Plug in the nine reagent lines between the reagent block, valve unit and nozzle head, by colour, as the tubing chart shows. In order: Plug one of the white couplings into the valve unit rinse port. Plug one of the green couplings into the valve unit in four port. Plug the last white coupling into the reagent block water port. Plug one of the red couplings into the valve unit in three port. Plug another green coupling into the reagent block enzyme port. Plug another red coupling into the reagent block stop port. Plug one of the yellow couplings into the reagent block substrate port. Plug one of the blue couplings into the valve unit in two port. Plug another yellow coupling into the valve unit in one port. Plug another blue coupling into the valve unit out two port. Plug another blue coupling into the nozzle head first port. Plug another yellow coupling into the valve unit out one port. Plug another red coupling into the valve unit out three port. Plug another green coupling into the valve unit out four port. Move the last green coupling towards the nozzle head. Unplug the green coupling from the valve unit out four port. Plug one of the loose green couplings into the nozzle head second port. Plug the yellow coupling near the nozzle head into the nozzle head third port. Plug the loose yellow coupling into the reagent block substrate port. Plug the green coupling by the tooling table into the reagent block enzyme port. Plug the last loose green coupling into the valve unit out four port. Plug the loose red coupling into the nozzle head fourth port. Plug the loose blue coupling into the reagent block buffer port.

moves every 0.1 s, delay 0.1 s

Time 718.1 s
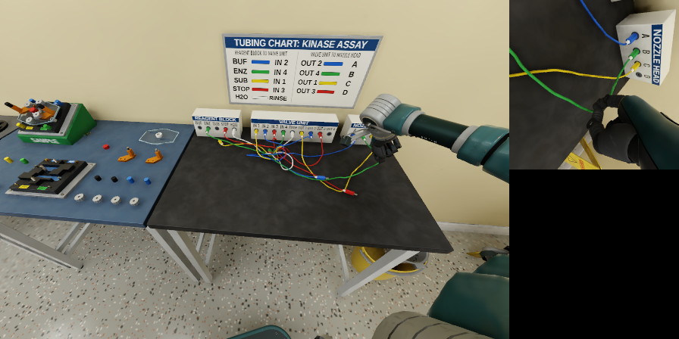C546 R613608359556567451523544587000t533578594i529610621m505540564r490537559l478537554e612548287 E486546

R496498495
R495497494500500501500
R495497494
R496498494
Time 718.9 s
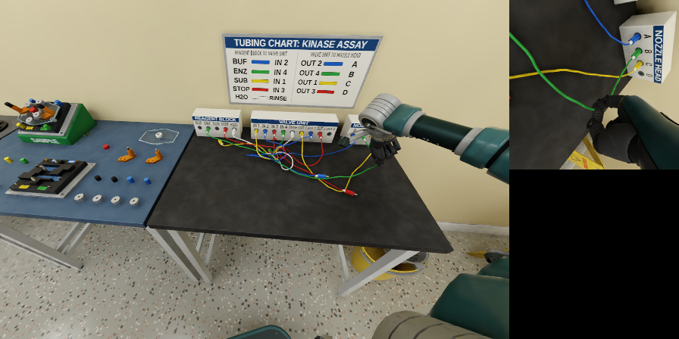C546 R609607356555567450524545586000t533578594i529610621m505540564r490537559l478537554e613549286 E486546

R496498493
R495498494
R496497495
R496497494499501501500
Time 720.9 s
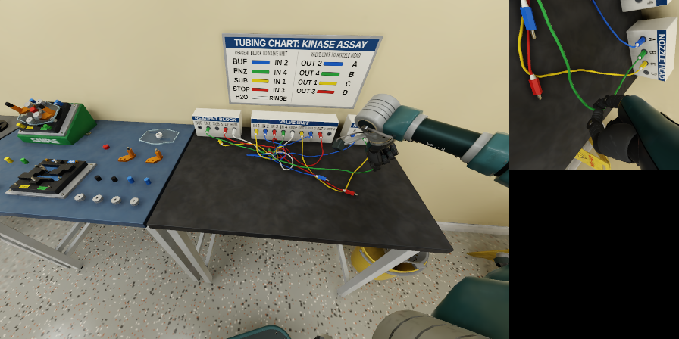C546 R601604347553568449523546586000t533578594i529610621m505540564r490537559l478537554e615550282 E486546

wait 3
Ri501498500
R499499498
Ri500499500
R499499498
hold
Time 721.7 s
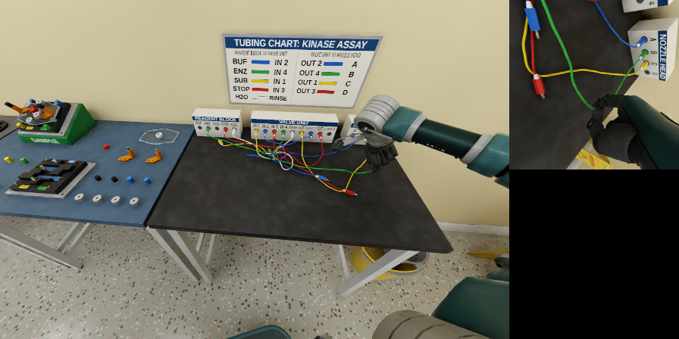C546 R601605346553568449523546585000t533578594i529610621m505540564r490537559l478537554e615550282 E486546

hold
R500499498
R502499497
R504499497i499499501
R505499497
R505499497
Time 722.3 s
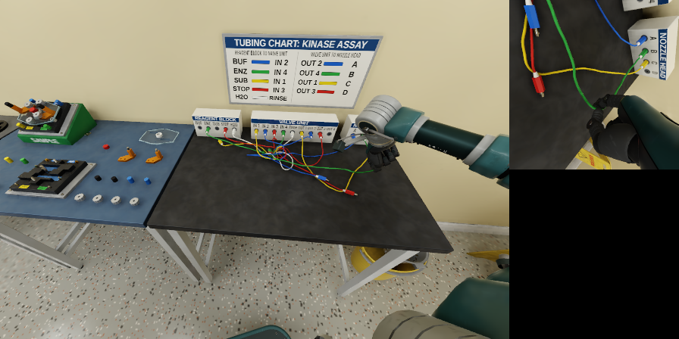C546 R602605346553568449523546585000t533578594i529611621m505540564r490537559l478537554e616550281 E486546

R504499497
R504499497i500497501
R504499497
R505499497
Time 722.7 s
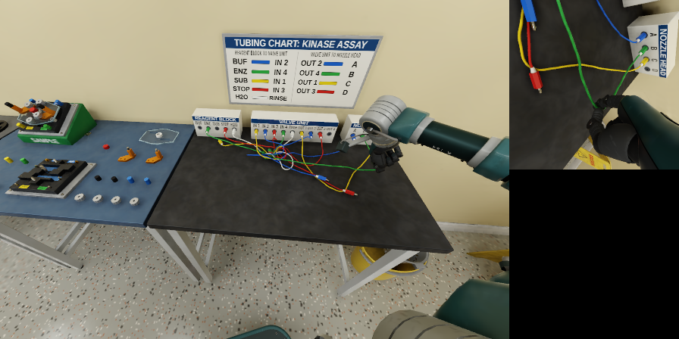C546 R604605345553568449523547585000t533578594i529610621m505540564r490537559l478537554e617551279 E486546

R505499497
R505499497
R505499497
R505499498
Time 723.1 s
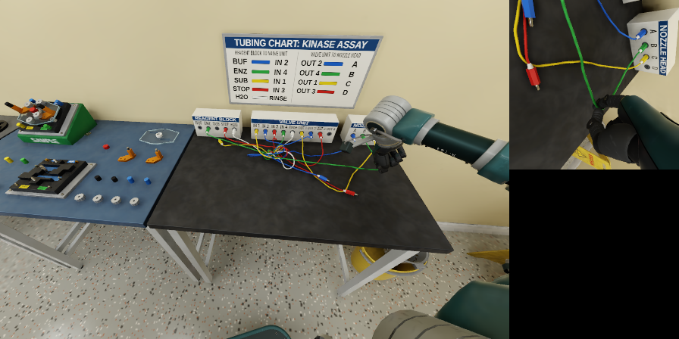C546 R607604345553568449523546586000t533578594i530610621m505540564r490537559l478537554e618552278 E486546

R504499498i498497501
R504499497
R505499497
R505499497i498497502
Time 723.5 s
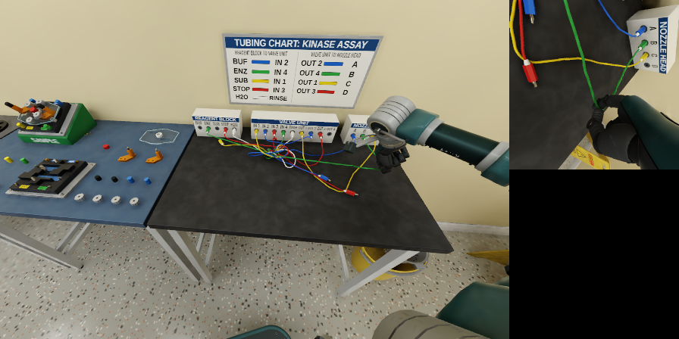C546 R609604345553568449523546586000t533578594i529610621m505540564r490537559l478537554e618552277 E486546

R505499497
R505499497
R506500497
R506500497
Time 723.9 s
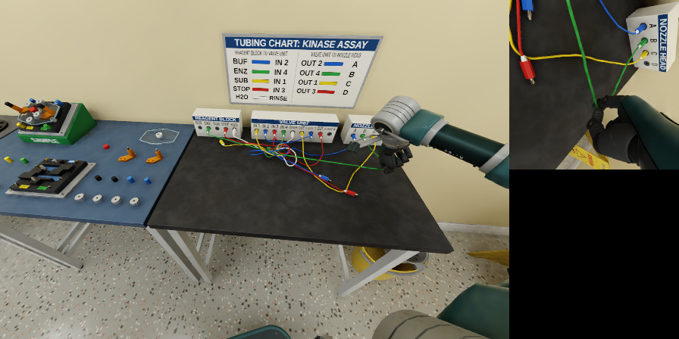C546 R611604344553568449522546586000t533578594i530611621m505540564r490537559l478537554e619553275 E486546

R506499497i497495501
R506499497
R506499497
R506500497i496496501
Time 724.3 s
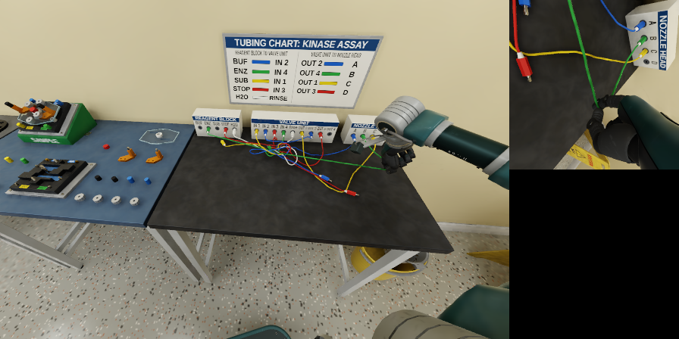C546 R613604344553568449522546586000t533578594i530610621m505540564r490537559l478537554e619553274 E486546

R507500497
R507500497i496496502
R507500497
R508500497
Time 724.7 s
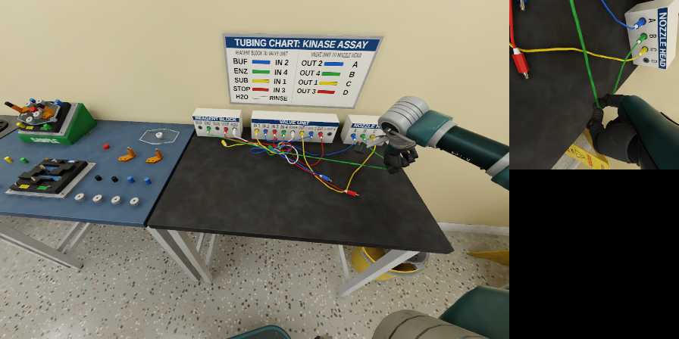C546 R615604344553568450522546586000t533578594i530610621m505540564r490537559l478537554e620553273 E486546

R508500497i495495502
R499499498500500500500
R497499497500501499500
Ri495495502
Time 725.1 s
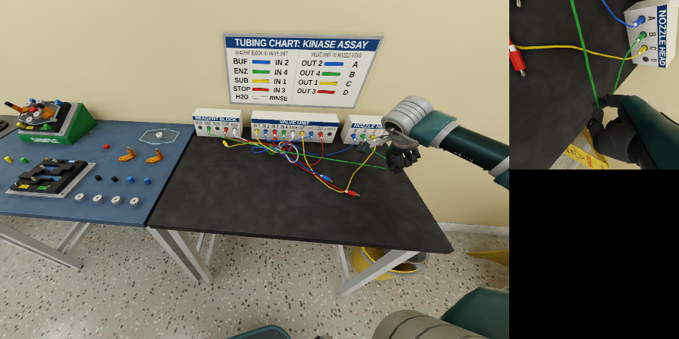C546 R615604345553569451520546586000t533578594i529610621m505540564r490537559l478537554e620554273 E486546

hold
hold
hold
Ri497496502
R502500496499502499500
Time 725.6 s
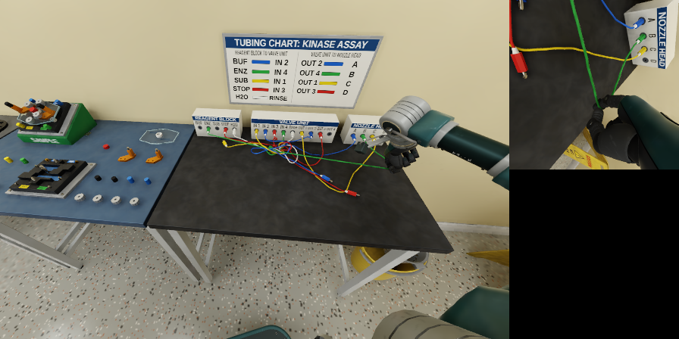C546 R615604344553568450521546586000t533578594i528610621m505540564r490537559l478537554e620554273 E486546

hold
R503501496
R504501496500502499500
R505500496i496494502
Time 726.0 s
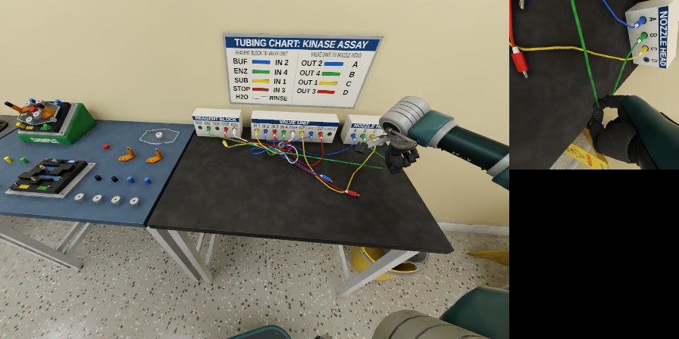C546 R615604344553568450522547586000t533578594i529611621m505540564r490537559l478537554e620554273 E486546

R505500496499503499500
R505500496
R499499498500500500500i495494503
R499499497500501499500
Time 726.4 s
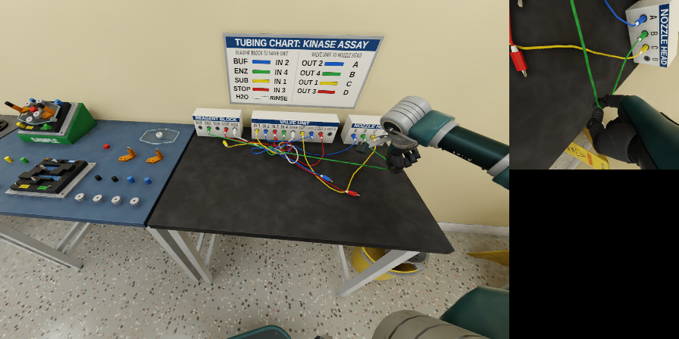C546 R615604344553568449521547586000t533578594i529610621m505540564r490537559l478537554e620554273 E486546

R500500497500502499500
Ri496493502
hold
hold
R504499496500503499500
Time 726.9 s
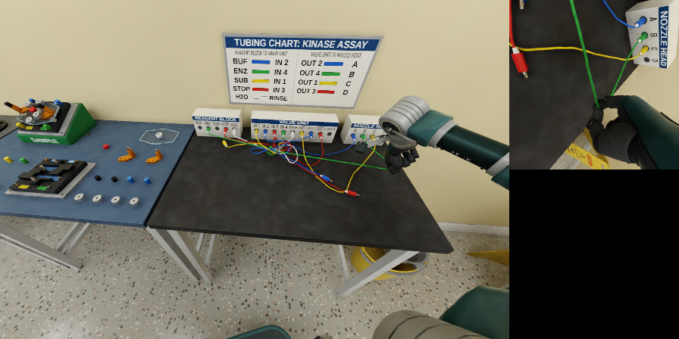C546 R615604344553568449522547586000t533578594i528609622m505540564r490537559l478537554e620553274 E486546

R505499496
R505500496i496495502
Ri496495502
hold
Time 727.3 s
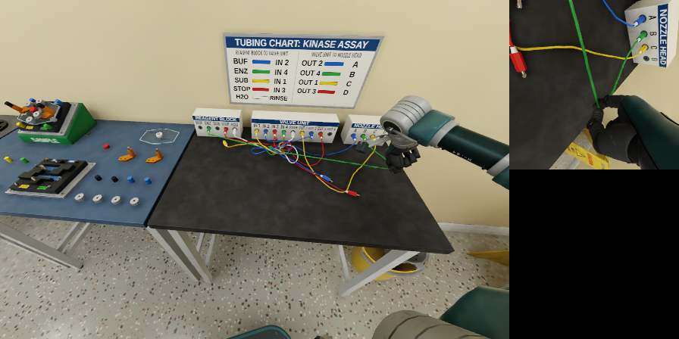C546 R616604344552568449522547585000t533578594i530610621m505540564r490537559l478537554e620554273 E486546

hold
R505500496
R507500496
Ri494494502
hold
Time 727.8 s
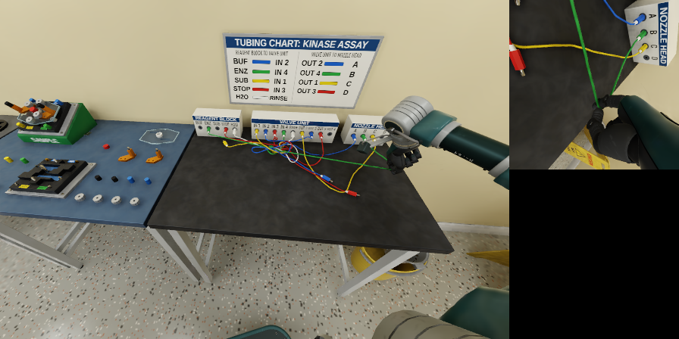C546 R617604344552568449522547586000t533578594i530610621m505540564r490537559l478537554e620554273 E486546

hold
R505500496
R507500496i494495502
hold
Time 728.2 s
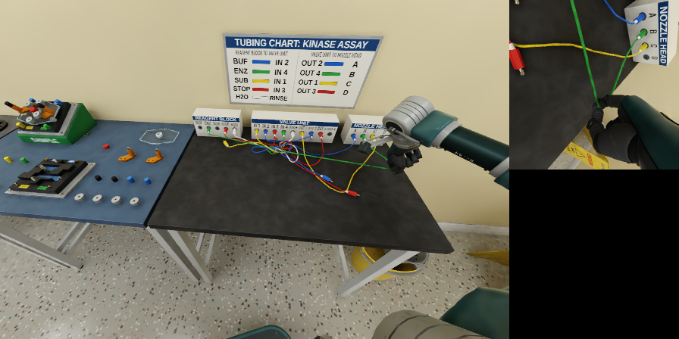C546 R617604344552568449522547586000t533578594i529610621m505540564r490537559l478537554e620554272 E486546

hold
hold
hold
R506500496
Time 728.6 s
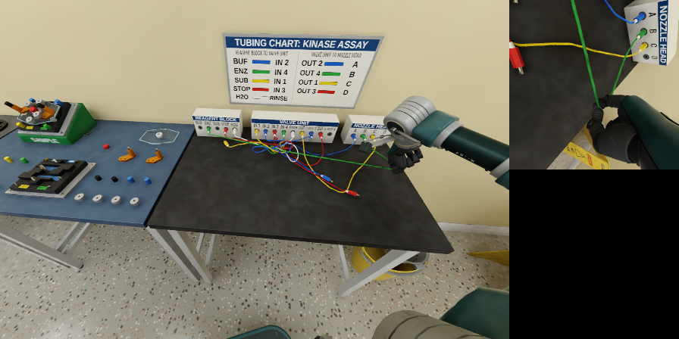C546 R618604344553568449522547586000t533578594i529610621m505540564r490537559l478537554e621554272 E486546

R507500496
Ri494494503
R505499496
hold
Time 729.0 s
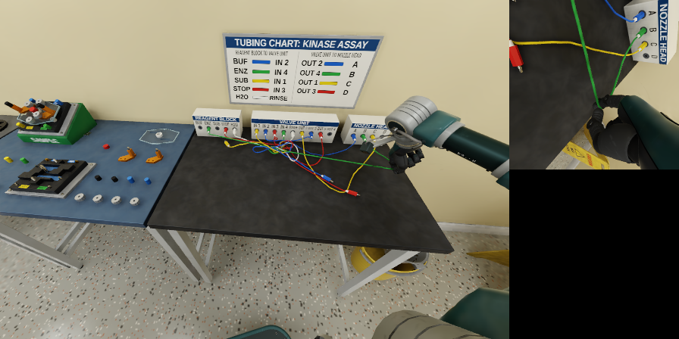C546 R618604344553568449522547586000t533578594i529611621m505540564r490537559l478537554e621554272 E486546

R504500496i493492503
hold
hold
R506500496i494492502
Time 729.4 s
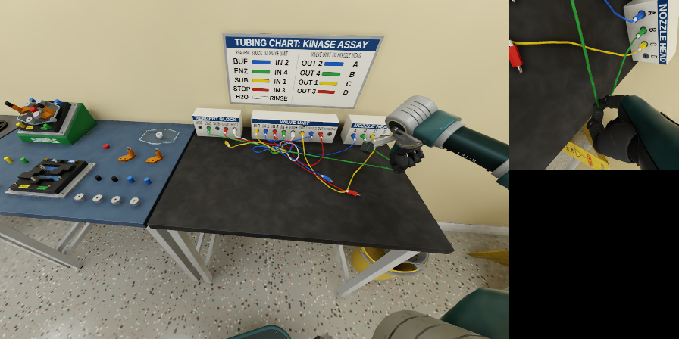C546 R618604344552568449522547586000t533578594i528611621m505540564r490537559l478537554e621554272 E486546

R507500496
R507500496
hold
hold
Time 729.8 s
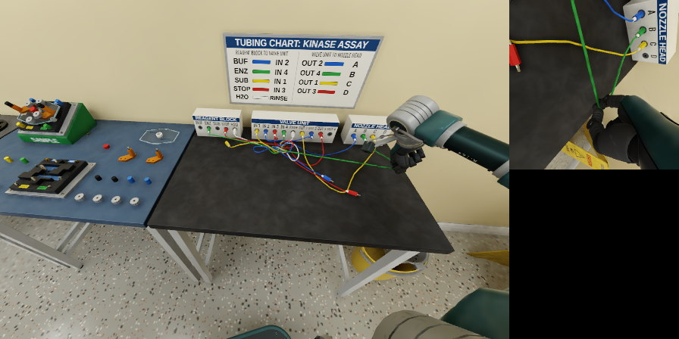C546 R619604344552568449522547586000t533578594i528609621m505540564r490537559l478537554e621554272 E486546

hold
Ri495494502
hold
Ri495495502
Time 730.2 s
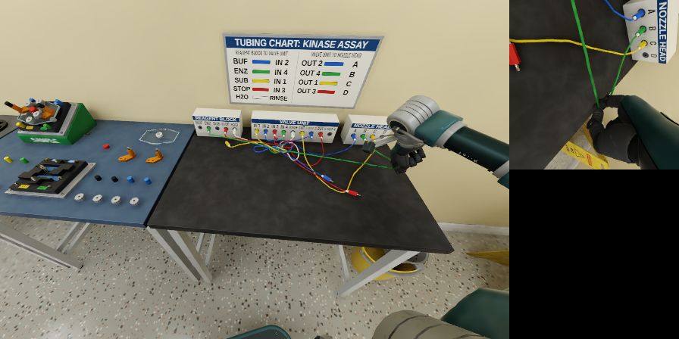C546 R619604344552568449522547586000t533578594i528609621m505540564r490537559l478537554e621554272 E486546

R505500495
R507500496
R507500496
hold
